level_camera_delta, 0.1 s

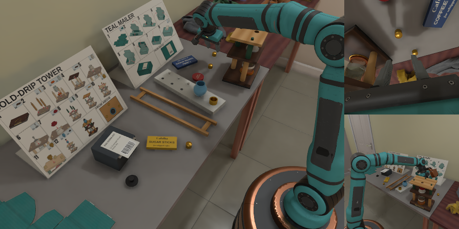R 199 702 1132, 28 90 33, -76 0 65, 44. Camera 821, 0 72 70, 100 0 0

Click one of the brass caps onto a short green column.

R497553499492512508500
